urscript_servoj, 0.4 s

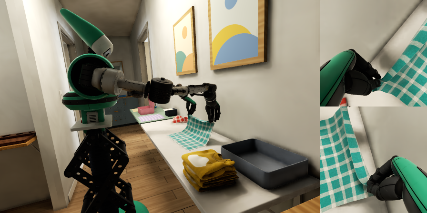R joints 73 24 -70 51 80 -60 -26, 645 -135 142, -7 -10 -99, 68 72 -12, 0, tips 16 42 125, 21 53 126, 6 50 126, -13 47 121, -28 49 109. L joints 68 23 -63 61 54 -66 18, 640 120 140, -15 5 -99, -95 28 15, 0, tips 15 -40 125, 21 -52 126, 3 -49 125, -13 -47 122, -28 -49 109. Torso joints 330. Base. Camera 102 -948 408, 27 95 -16, 95 -29 -9
servoj([1.2787, 0.4148, -1.2146, 0.8961, 1.4023, -1.0538, -0.4498]) # right
rq_move(255) # right
set_thumb([0.016, 0.042, 0.125]) # right
set_index([0.021, 0.053, 0.126]) # right
set_middle([0.006, 0.050, 0.126]) # right
set_ring([-0.013, 0.047, 0.121]) # right
set_little([-0.028, 0.049, 0.109]) # right
servoj([1.1848, 0.3968, -1.1027, 1.0733, 0.9374, -1.1471, 0.3084]) # left
rq_move(255) # left
set_thumb([0.015, -0.040, 0.125]) # left
set_index([0.021, -0.052, 0.126]) # left
set_middle([0.003, -0.049, 0.125]) # left
set_ring([-0.013, -0.047, 0.122]) # left
set_little([-0.028, -0.049, 0.109]) # left
set_torso([0.330])
set_base([0.000, 0.000, 0.0000])

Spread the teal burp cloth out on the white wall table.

servoj([1.2059, 0.4617, -1.1904, 0.9522, 1.4161, -0.9826, -0.4985]) # right
set_thumb([0.020, 0.081, 0.102]) # right
set_index([0.019, 0.030, 0.115]) # right
set_middle([0.005, 0.038, 0.119]) # right
set_ring([-0.013, 0.048, 0.121]) # right
servoj([1.0926, 0.4735, -1.1130, 1.2342, 0.8411, -1.0753, 0.4473]) # left
set_thumb([0.020, -0.080, 0.102]) # left
set_index([0.018, -0.026, 0.113]) # left
set_middle([0.005, -0.039, 0.120]) # left
set_ring([-0.013, -0.046, 0.122]) # left
set_little([-0.028, -0.050, 0.109]) # left
set_base([0.000, 0.000, 0.0001])
